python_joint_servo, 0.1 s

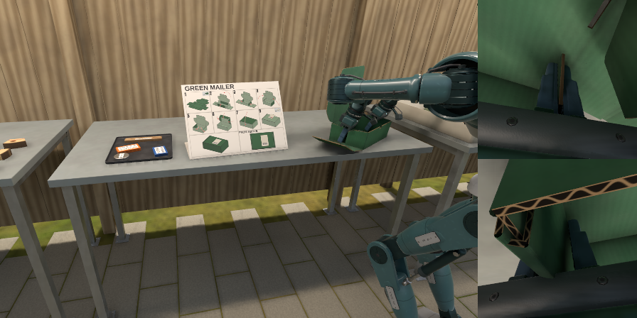R joints 69 38 -85 98 54 -69 51, 538 -133 28, 41 9 -91, -24 97 -1, 26. L joints 81 26 -100 95 64 -78 99, 501 102 18, 27 11 -96, -41 91 -1, 2. Torso joints 341. Base. Camera -340 1105 475, 79 -44 -42, -48 -88 1
right.servo_j([1.212, 0.656, -1.482, 1.710, 0.936, -1.200, 0.893])
right.gripper.move(0.026)
left.servo_j([1.415, 0.451, -1.752, 1.652, 1.110, -1.366, 1.723])
left.gripper.move(0.002)
torso.move(0.341)
base.move(0.000, 0.000, 0.000)

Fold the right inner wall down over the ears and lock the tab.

right.servo_j([1.170, 0.642, -1.508, 1.677, 0.893, -1.159, 0.907])
left.servo_j([1.392, 0.446, -1.766, 1.625, 1.108, -1.349, 1.716])
left.gripper.move(0.000)
torso.move(0.339)
